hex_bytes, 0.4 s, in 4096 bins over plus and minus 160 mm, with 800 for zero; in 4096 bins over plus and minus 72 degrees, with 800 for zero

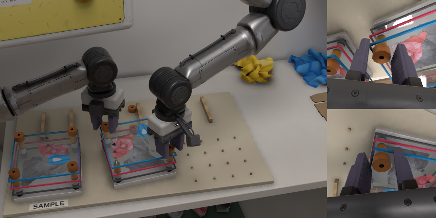R 13 724 816, 0 100 0, -76 0 -65, 34. L -151 724 905, 1 100 -1, 95 -1 -30, 34. Base. Camera 1628, 0 60 80, 100 0 0

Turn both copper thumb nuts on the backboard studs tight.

8007F88018037FBA00DB37FF80080680280A24EA37800800800
